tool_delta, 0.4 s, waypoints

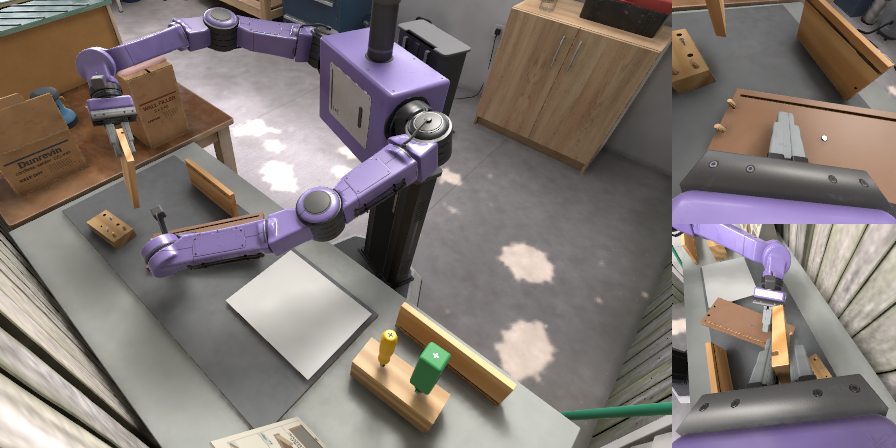R -479 598 766, 32 65 -69, -83 -15 -53, 19. L -367 800 666, -18 63 75, 97 0 23, 0. Base. Camera 1624, 3 74 67, 100 -4 0

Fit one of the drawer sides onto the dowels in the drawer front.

R521537531488521530481 L496499504500499500500 B500500500
